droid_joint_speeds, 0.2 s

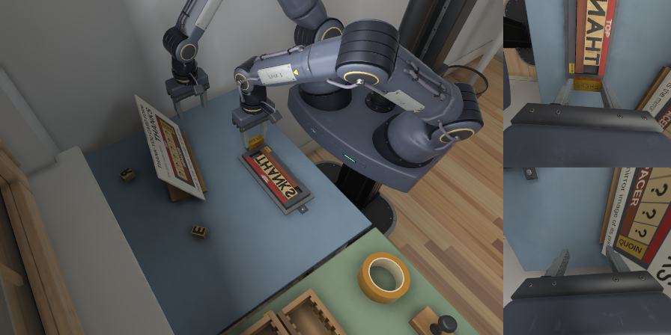R joints 14 24 -8 107 -23 44 93, 412 -361 102, 0 0 -100, 99 -14 0, 70. L joints -39 64 22 87 -41 59 -15, 334 -169 75, 1 7 -100, 99 -14 0, 50. Torso joints 503. Base. Camera 791 314 849, -40 -43 -81, -74 67 1

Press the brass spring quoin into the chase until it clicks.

[0.00, 0.00, 0.00, 0.00, 0.00, 0.00, 0.00, 0.37, -0.08, 0.09, -0.04, -0.02, -0.02, -0.04, 0.11, 0.63, 0.000, 0.000, 0.000, 0.00]
